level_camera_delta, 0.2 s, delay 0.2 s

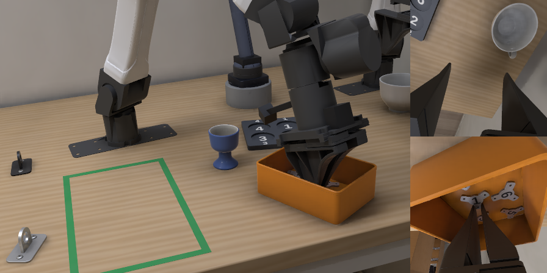R 129 361 626, 20 93 -31, 84 0 55, 8. L 330 224 876, 1 100 8, 92 -4 40, 75. Camera 1178, -3 40 92, 100 7 0

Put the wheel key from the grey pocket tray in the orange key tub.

R502500499500500499515
